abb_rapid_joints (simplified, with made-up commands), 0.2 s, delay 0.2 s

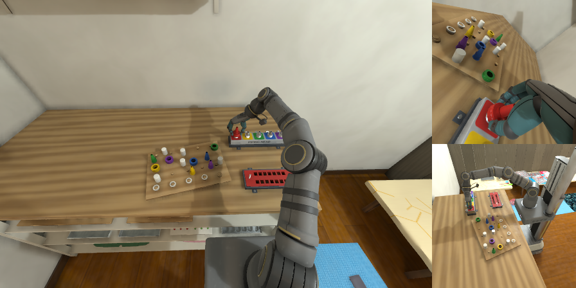R joints 26 57 47 48 -2 77 -80, 595 43 70, 0 0 -100, 16 99 0, 26, tips 14 19 104, 21 57 106, 5 58 105. Torso joints 450. Base. Camera 20 157 584, 70 -2 -72, -3 -100 0
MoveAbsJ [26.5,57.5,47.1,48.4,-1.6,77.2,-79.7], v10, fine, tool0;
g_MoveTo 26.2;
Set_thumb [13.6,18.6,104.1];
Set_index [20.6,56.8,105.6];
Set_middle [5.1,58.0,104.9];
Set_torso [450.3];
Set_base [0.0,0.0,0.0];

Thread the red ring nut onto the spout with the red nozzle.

MoveAbsJ [28.8,32.8,35.4,84.4,2.6,36.7,-36.4], v800, fine, tool0;
g_MoveTo 11.0;
Set_thumb [16.1,39.1,98.1];
Set_index [17.7,43.8,101.6];
Set_middle [4.7,49.4,101.9];
Set_base [0.1,-0.1,0.0];
